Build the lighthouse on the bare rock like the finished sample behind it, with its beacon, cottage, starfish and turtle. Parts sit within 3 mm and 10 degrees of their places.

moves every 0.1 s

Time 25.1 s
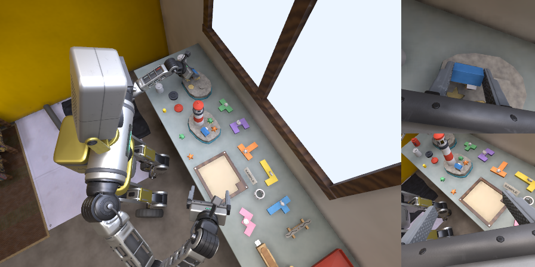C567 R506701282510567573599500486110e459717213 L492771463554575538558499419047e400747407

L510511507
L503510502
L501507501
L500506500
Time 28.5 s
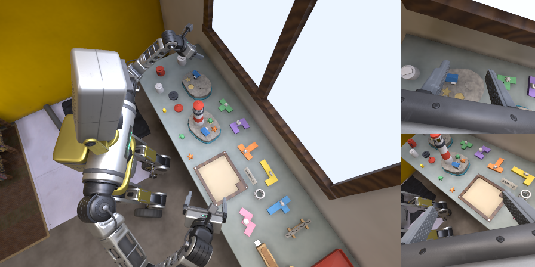C567 R502701275515567572598500479110e453717211 L498723454556575534552500414061e413731431

L501499499 B500500441
R499500499 L501499499 B500500433
B500500428
B500500426
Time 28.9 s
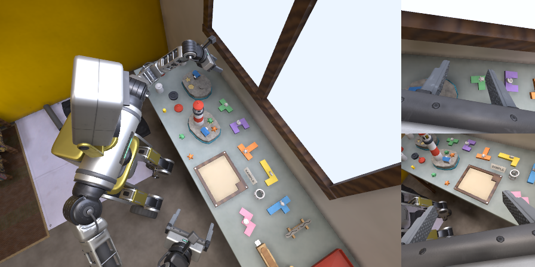C567 R491701257530567568592500460110e431717204 L523722433562575522534500406061e434731428

L500500500 B500500427
B500500431
B500500439
B500500449
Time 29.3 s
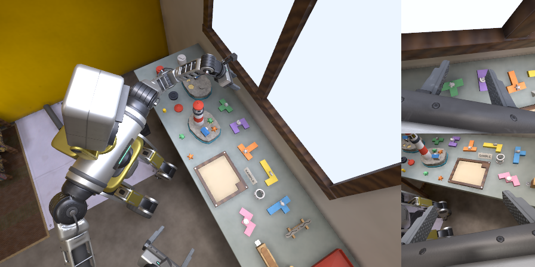C567 R476701242542567561582500443110e406717201 L542722408565575510515500401061e455731421

B500500461
L499500501 B500500475
R501500501
L499501502 B493500499
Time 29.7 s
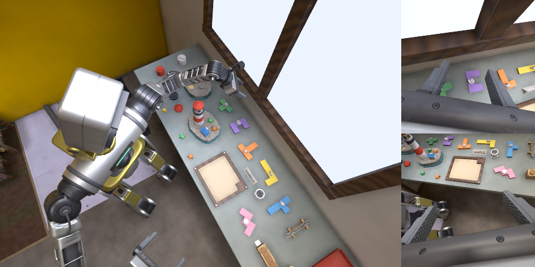C567 R472702238546567558578500438110e396717202 L547722400566575506509500400061e463731416

B481500501
B468500500
B456500499
B446500499
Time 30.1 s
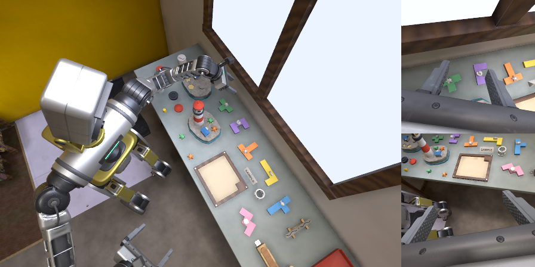C567 R459702245546567558578500438110e386717208 L534723408566575506508500400061e452731422

B440500499
B437500499
B436500499
B439500499
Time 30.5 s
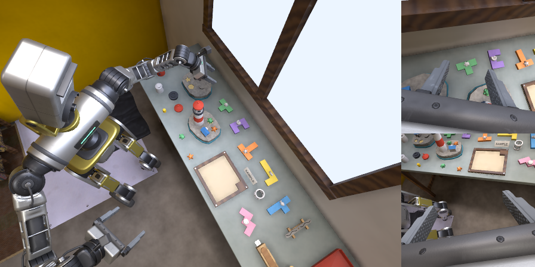C567 R435701259546567558578500438110e363717222 L511723421566575505508500400061e430731436

B445500499
B454500500
L501500499500500501500 B464500500
B477500500
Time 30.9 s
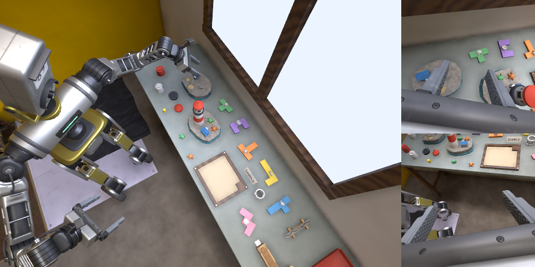C567 R419701269546567558578500437110e345717232 L495722431565575505508500400061e412731446

B490500499
R502501499 L502501499
hold
hold
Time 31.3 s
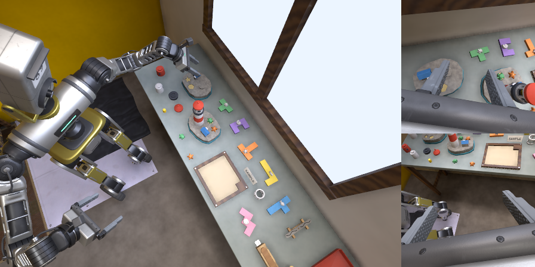C567 R418702269546567558578500437110e343717234 L495723431565576505508500400061e410731448

hold
hold
hold
L498492486500504500487e502489509
L496483470500508500500e509481513
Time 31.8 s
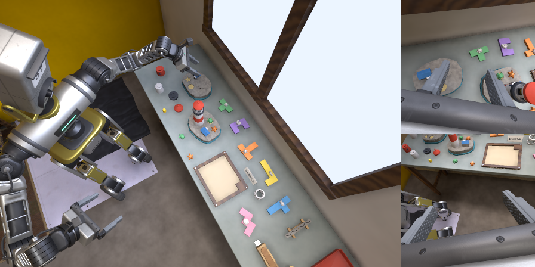C567 R418701269546567558578500437110e343717234 L494721429565576504506500400049e411729449

L495477458500511500500e519480510
L494475452500512500500e526480506
L493477449500513499500e528477505
L492482447500513499500
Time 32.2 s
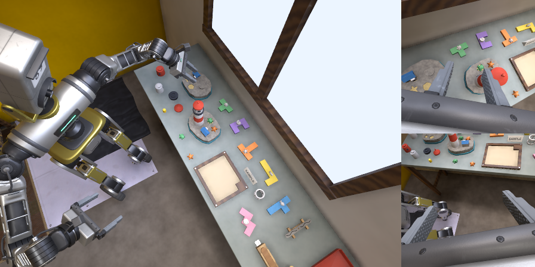C567 R418702269546567558578500437110e343717234 L491711409565575493489500401048e421720452

L493489445499513500500
L493495443499514500500
L492500442499514499500
L491504443499514499500
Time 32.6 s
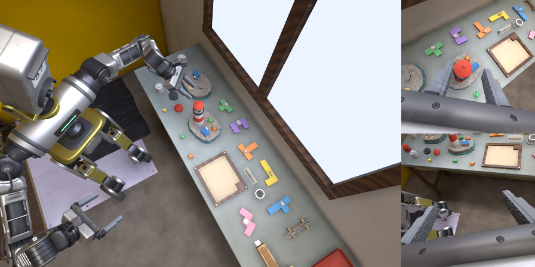C567 R418701269546567558578500437110e343717234 L488709386563575480470500405048e432705454

L493518451499514500500e515466501
L494533460499515500500e507487498
L495544469499515499500e499509498
L496549476499514499500e494521499
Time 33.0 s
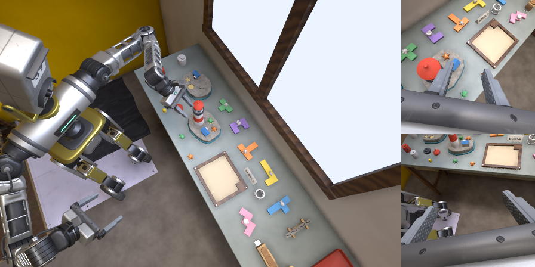C567 R418701269546567558578500437110e343717234 L485721368558575468451501413048e435697454

L497552478499514500500
L497553479499514500500
L496553480499513499500
L495553481499513499500
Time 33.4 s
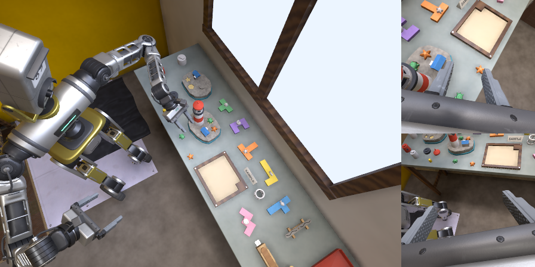C567 R418701269546567558578500437110e343717234 L483743360551574456435500424048e432710452

L496552481500513500500
L496552481500513500500
L496551481499513500500
L496550482499513500500
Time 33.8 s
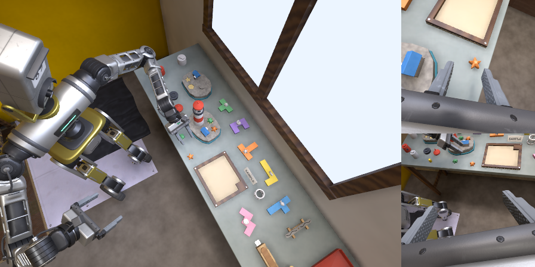C567 R418701269546567558578500437110e343717234 L482766351542574447422500438048e429721446

L497542485500511499500
L497531488500508499500
L498517494
hold
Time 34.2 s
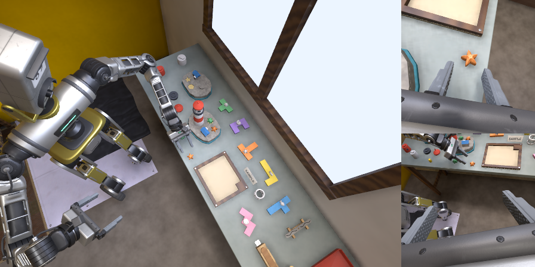C567 R418701269546567558578500437110e343717234 L480780346536573442415500448048e429727442

hold
L500499500
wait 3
L501499499
hold
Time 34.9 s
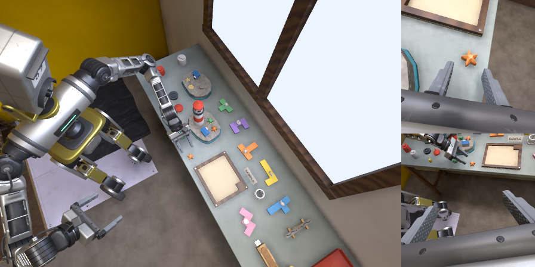C567 R418701269546567558578500437110e343717234 L481779346536573442415500448048e429727442

L500500500
hold
hold
L505505493500499500500
L509509486
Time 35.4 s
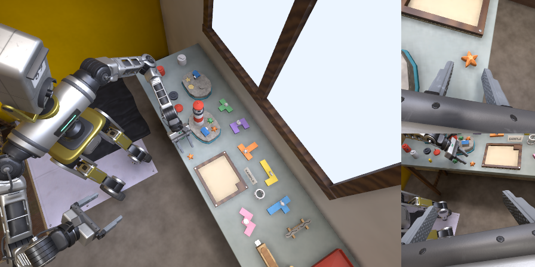C567 R418701269546567558578500437110e343717234 L481780345536573442415500447048e429729440

L511512483500499500500
L510512485500499500500
L507511489
L505508493
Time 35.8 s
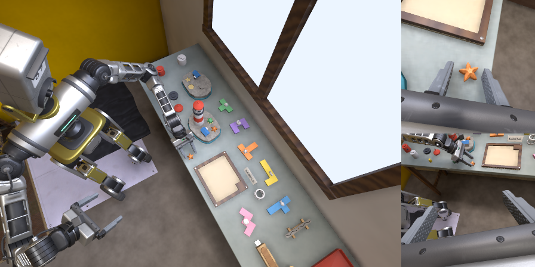C567 R418701269546567558578500437110e343717234 L485785339537573442416500446048e430734433

L502505497
L501501499
hold
L500500500500500500477
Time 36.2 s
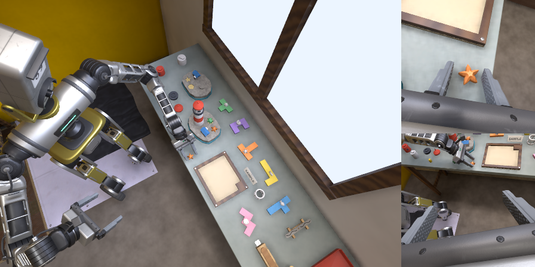C567 R418701269546567558578500437110e343717234 L486786338537573442416500446048e430735431

hold
hold
L500500500
hold
L500500500500500500493
L500500500500500500504
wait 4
L500485500
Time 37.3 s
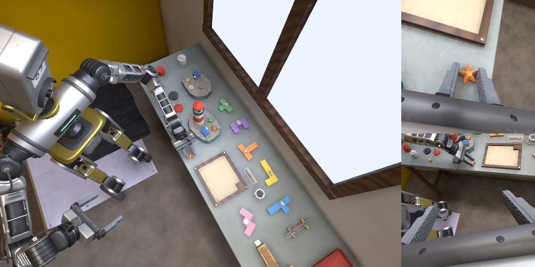C567 R418701269546567558578500437110e343717234 L486786338537573442416500446030e430735431

L499472503500499500500e506489509
L492470515500494500500
L484478529500489500500
L477486540500486500500
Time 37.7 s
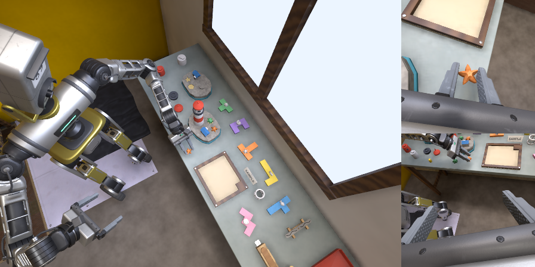C567 R418702269546567558578500437110e343717234 L483775344541573446420500439030e428730439

L475493545500484500500
L476498543500485500500
L478499538500486500500e454499519
L479498536499487500500e428520502
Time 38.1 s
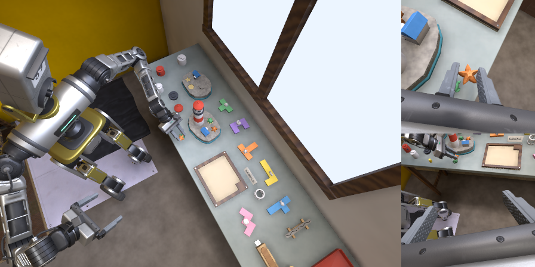C567 R418701269546567558578500437110e343717234 L473773362552573455435500424030e413726451

L480499539500486500500e407531485
L480500542501485500500e406525474
L479501546501484500500e414511471
L479502551501483500500e424496475
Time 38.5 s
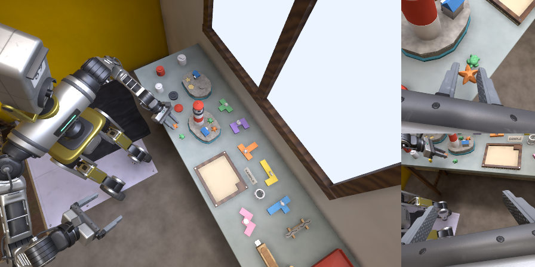C567 R418702269546567558578500437110e343717234 L464772379560573467452499412030e376735444

L482501554501483500500e436490475
L487501555500482500500e447492469
L494501556500482500500e461499466
L499501557501483500500e476506465
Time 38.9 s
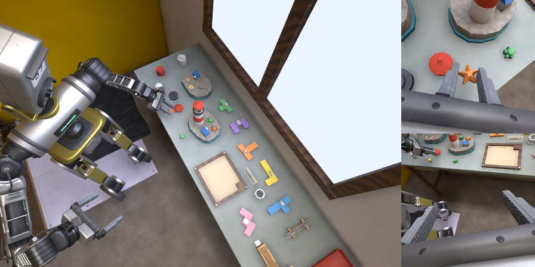C567 R418701269546567558578500437110e343717234 L458773403566573484476500403030e353731432

L504500557501483500500e489512468
L506501557500482500500e500512480
L509501556500482500500
L510500556500483500500
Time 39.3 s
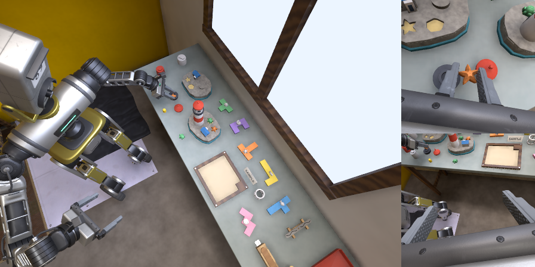C567 R418702269546567558578500437110e343717234 L461773427568573501502500400030e351736424

L511499556501483500500
L511500554501483500500
L509500546500486500500
L507500536500489500500
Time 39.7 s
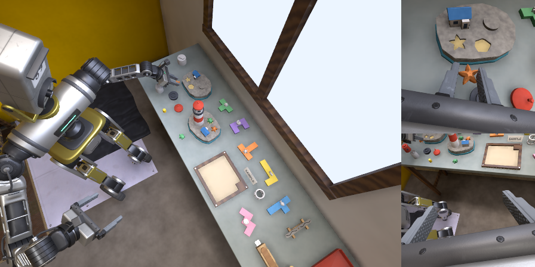C567 R418701269546567558578500437110e343717234 L465773450566573517525500403030e358739427

L503500520
L501500507501498500500
hold
hold
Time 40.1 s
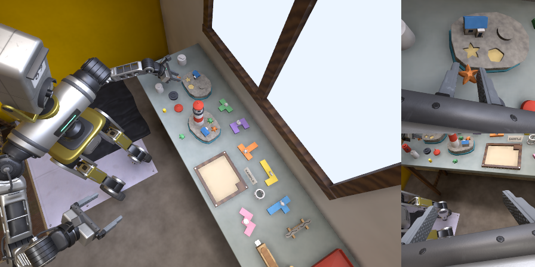C567 R418701269546567558578500437110e343717234 L466773455565573521530501405030e361740428

hold
hold
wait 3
L511501503
L523502507500499499500
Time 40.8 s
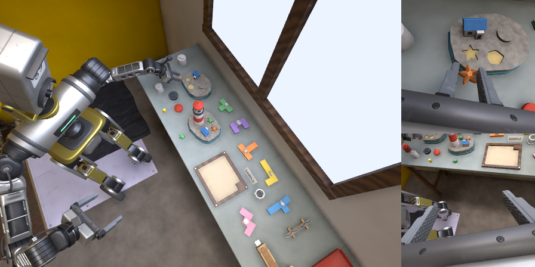C567 R418701269546567558578500437110e343717234 L469773456565573521530500405030e362740428

L531503510
L530504510
L521507506
L511511503
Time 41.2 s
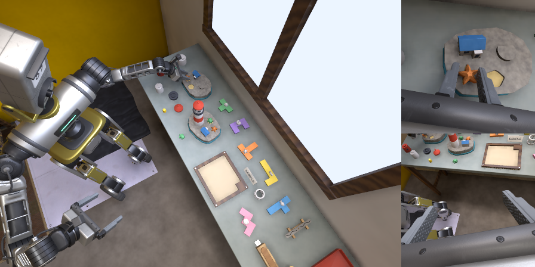C567 R418701269546567558578500437110e343717234 L480776459565573521531500405030e374743432

L504510501500500500500
L501507501
L500505500
L499505500
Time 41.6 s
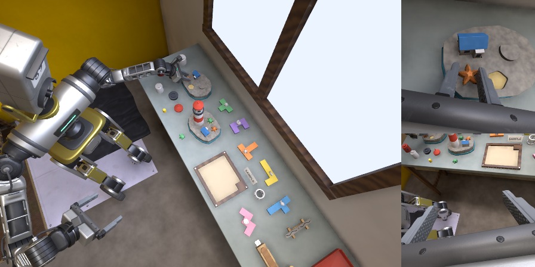C567 R418701269546567558578500437110e343717234 L480779459565573521531500405030e375744431

L500504500
hold
hold
L500501500500500500514
hold
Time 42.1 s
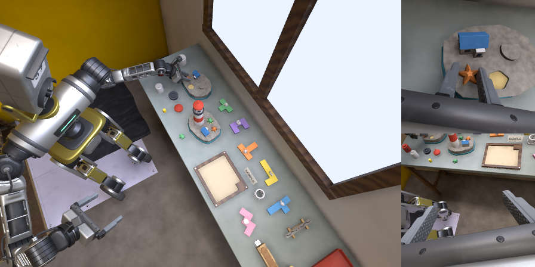C567 R418701269546567558578500437110e343717234 L480779459565573521531500405030e375744431

hold
hold
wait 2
L492489495500501501500
L485478487500503501504
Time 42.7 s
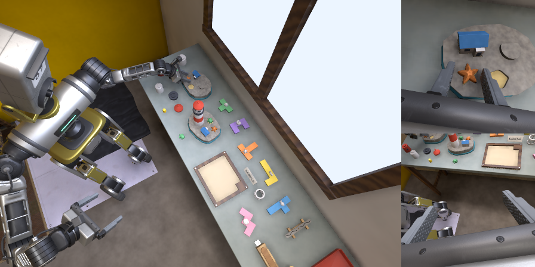C567 R418701269546567558578500437110e343717234 L479778458565573521530500405044e373744431

L486478471499508502500e482490506
L491484456499514503500
L495488448499518504500
L496490446499519504500
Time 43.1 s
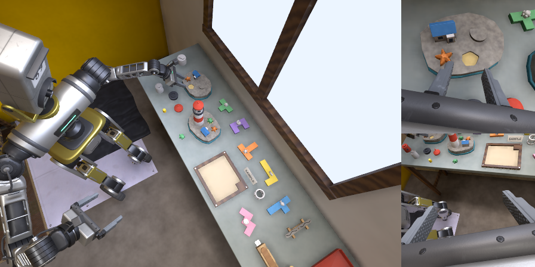C567 R418701269546567558578500437110e343717234 L475770442565576508513500401048e368740433

L495493446500519505500
L494496446500519505500
L494499446500519504500
L495500446500519504500
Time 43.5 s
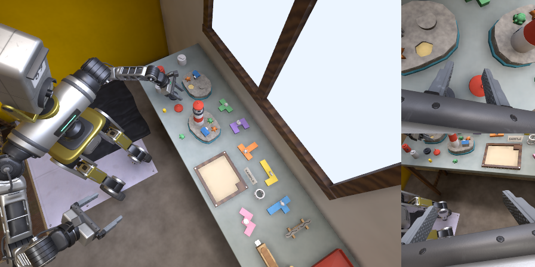C567 R418701269546567558578500437110e343717234 L472768419560580491485500401048e370739436

L495501446500519504500
L494504447501519505500
L494510448501519505500
L494515450501518504500
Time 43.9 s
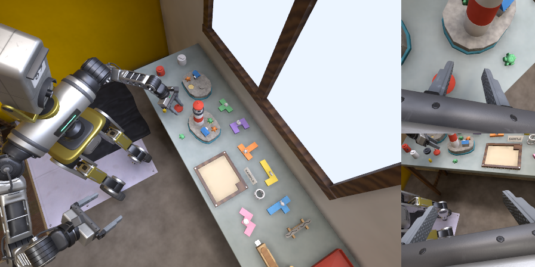C567 R418701269546567558578500437110e343717234 L469770396550584477458500409048e378740438

L494520452502518504500
L493521454502518504500
L495519461502516503500
L496514471501512502500
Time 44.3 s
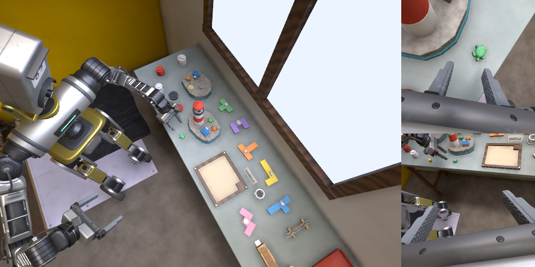C567 R418701269546567558578500437110e343717234 L467778377538587469437500423048e388744435

L498507485
L499502495
hold
hold
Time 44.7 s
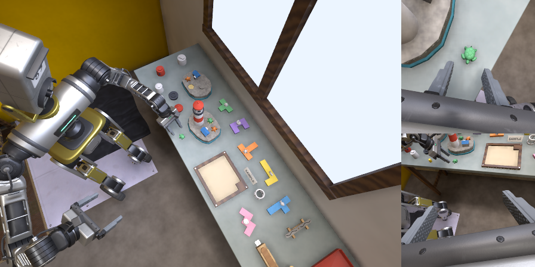C567 R418701269546567558578500437110e343717234 L466780373536587467433500426048e390744434

L509507492500502500500
L517515485500504500500
L517516486
L511513490
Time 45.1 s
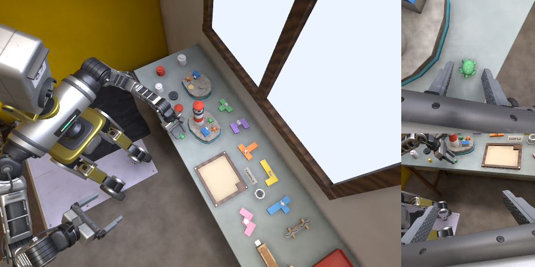C567 R418702269546567558578500437110e343717234 L472786368535588466430500428048e396746431

L505507495
hold
hold
L500500500500500500478
hold
